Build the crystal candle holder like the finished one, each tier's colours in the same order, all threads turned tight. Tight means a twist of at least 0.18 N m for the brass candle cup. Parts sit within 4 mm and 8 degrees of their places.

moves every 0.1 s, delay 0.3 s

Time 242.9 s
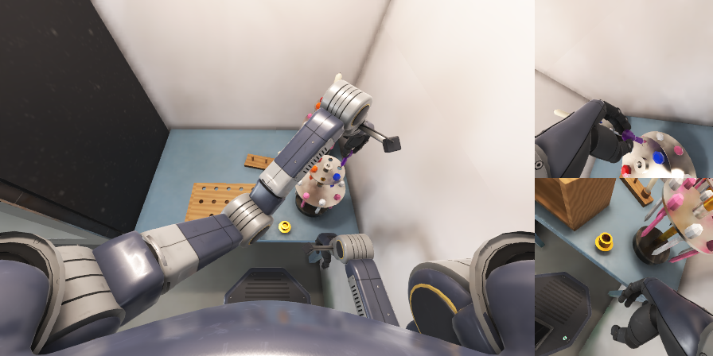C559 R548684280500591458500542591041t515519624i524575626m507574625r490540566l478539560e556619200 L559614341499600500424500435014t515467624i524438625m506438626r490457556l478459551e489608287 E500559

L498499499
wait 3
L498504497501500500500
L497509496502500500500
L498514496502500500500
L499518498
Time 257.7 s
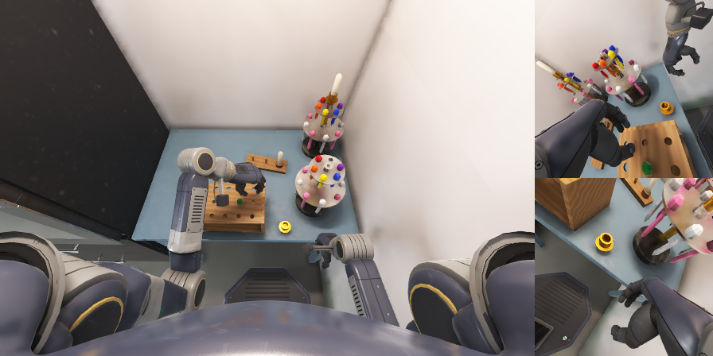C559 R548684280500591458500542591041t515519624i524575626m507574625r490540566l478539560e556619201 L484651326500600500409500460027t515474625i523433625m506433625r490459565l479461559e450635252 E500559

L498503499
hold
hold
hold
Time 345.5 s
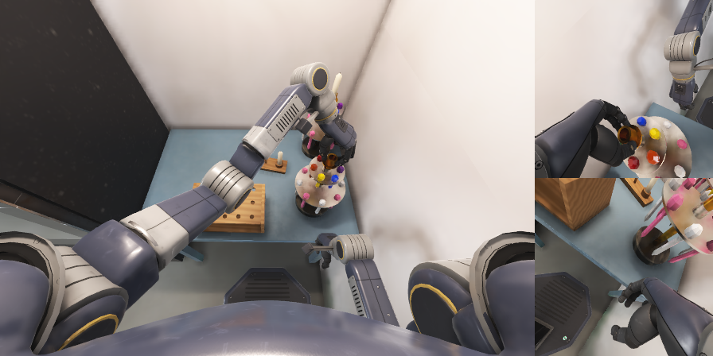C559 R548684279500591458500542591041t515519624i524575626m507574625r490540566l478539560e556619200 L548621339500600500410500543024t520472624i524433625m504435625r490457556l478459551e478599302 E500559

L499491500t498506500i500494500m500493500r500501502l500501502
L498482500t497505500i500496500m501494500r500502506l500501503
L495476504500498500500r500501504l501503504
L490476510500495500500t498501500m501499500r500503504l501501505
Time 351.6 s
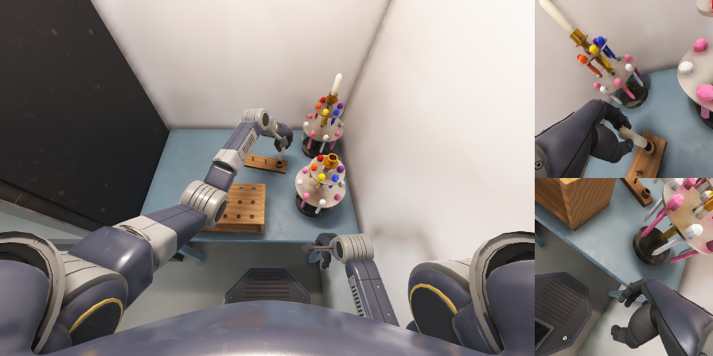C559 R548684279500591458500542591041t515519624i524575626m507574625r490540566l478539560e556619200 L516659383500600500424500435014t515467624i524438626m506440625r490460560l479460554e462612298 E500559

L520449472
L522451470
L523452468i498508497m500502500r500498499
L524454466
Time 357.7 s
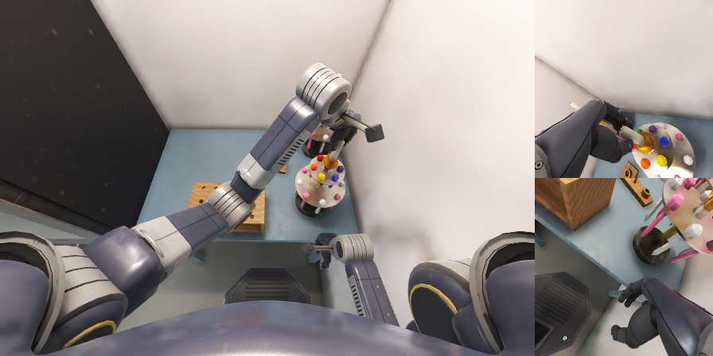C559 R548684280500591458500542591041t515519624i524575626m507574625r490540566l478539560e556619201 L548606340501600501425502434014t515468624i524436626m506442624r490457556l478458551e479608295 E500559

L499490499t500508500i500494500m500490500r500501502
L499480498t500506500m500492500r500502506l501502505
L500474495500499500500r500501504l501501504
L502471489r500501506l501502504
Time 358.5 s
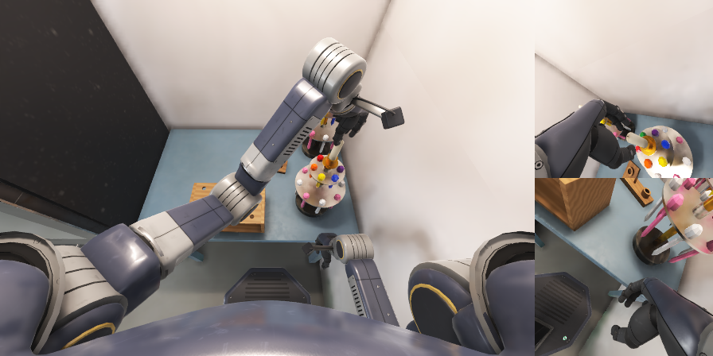C559 R548684279500591458500542591041t515519624i524575626m507574625r490540566l478539560e556619200 L549594337501600501426502432034t515478624i524428626m506429625r490459563l479461556e482603297 E500559

L466507458500501500500e464509516
L461515472e448505526
L458521482498502501500e444507519
L456525493e441512508
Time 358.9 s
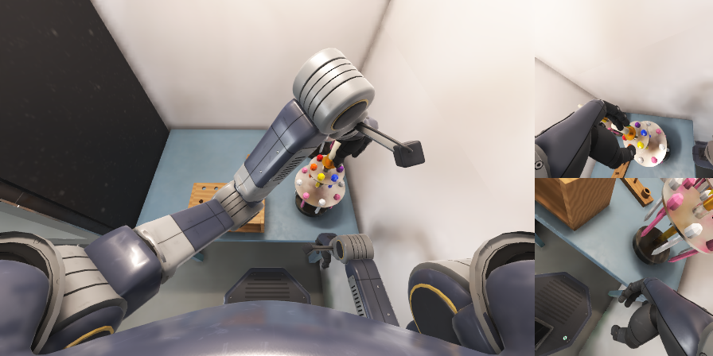C559 R548684280500591458500542591041t515519624i524575626m507574625r490540566l478539560e555619201 L541589315502600502425503434034t515478624i524428626m506429625r490460566l479461559e483605295 E500559

L459526501e442513501
L469520504e455512496
L481512504e474509493
L492505502
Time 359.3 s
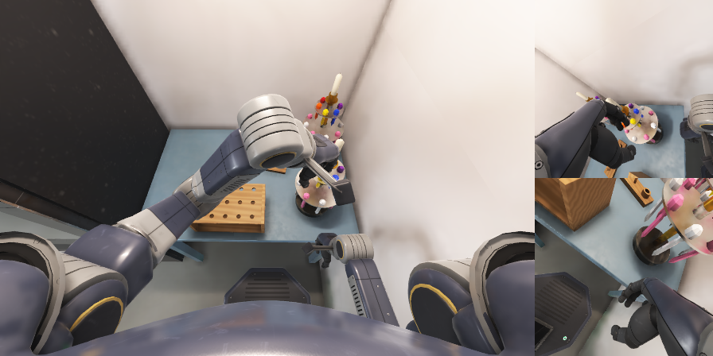C559 R548684280500591458500542591041t515519624i524575626m507574625r490540566l478539560e556619200 L524599309502600502424503435034t515478624i524428626m506429625r490460566l479461559e460608302 E500559

hold
hold
L500500499
hold
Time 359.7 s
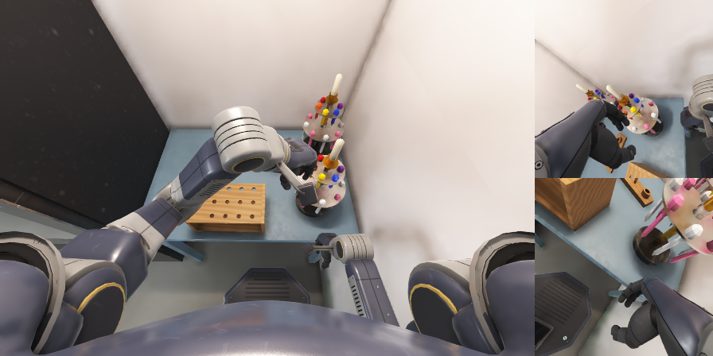C559 R548684280500591458500542591041t515519624i524575626m507574625r490540566l478539560e556619201 L517603311502600501424502435034t515478624i524428626m506429625r490460566l479461559e447612300 E500559

hold
hold
hold
hold
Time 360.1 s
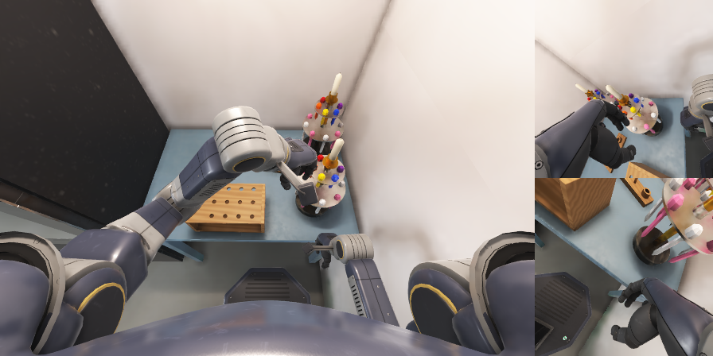C559 R548684280500591458500542591041t515519624i524575626m507574625r490540566l478539560e556619201 L517603311502600501424502435034t515478624i524428626m506429625r490460566l479461559e447612300 E500559

hold
L500500499
hold
hold
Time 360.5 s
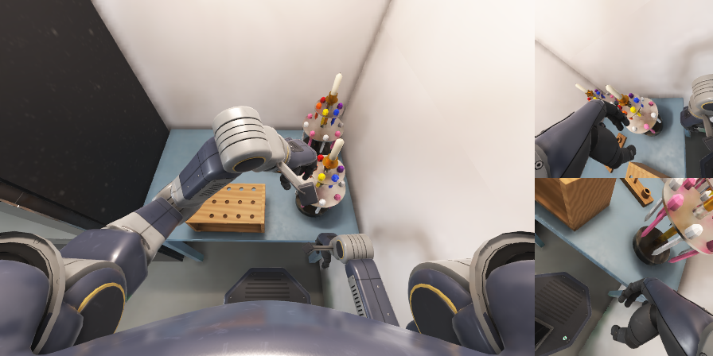C559 R548684280500591458500542591041t515519624i524575626m507574625r490540566l478539560e556619201 L517603311502600501424502435034t515478624i524428626m506429625r490460566l479461559e447612300 E500559

done
